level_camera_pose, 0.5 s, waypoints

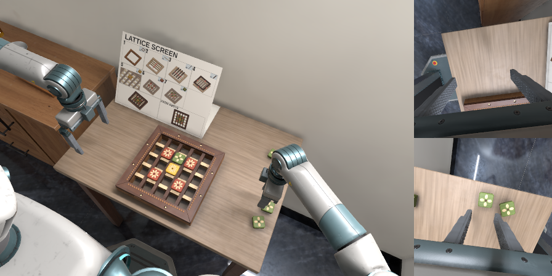R 240 868 330, -2 100 -1, -36 -1 -93, 53. L -350 801 514, 0 100 0, 42 0 91, 128. Base. Camera 940, 5 84 54, 100 -5 0
R560717333498600499464499407053 L413700378500600500542500591128 B500500500

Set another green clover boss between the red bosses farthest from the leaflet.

R567720329500600500464500407053
